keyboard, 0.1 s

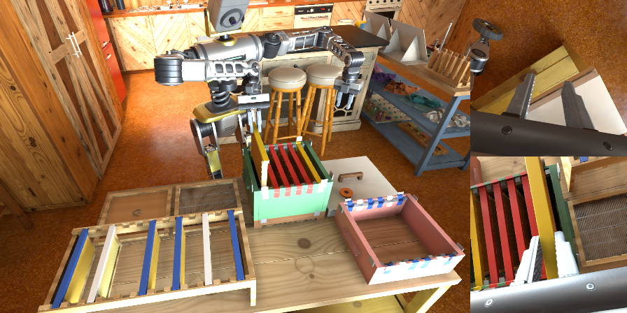R 51 503 795, 6 83 -55, -99 -1 -13, 18. L 479 580 1103, 1 100 1, 78 0 -62, 36. Base. Camera 821, -2 62 79, 100 4 0

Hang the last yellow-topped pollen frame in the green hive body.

R> f22 s1 x18
